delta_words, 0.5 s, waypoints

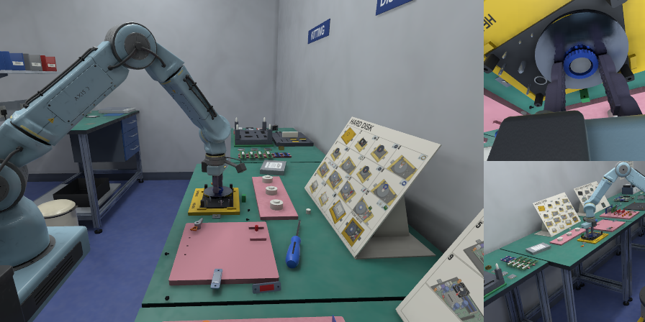R -84 354 871, 0 100 0, 23 0 97, 35. Base. Camera 1219, 0 29 96, 100 0 0

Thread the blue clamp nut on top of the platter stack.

R left 13 down 2 away 13 tipnear 1 cw 65 close 9 B499500500
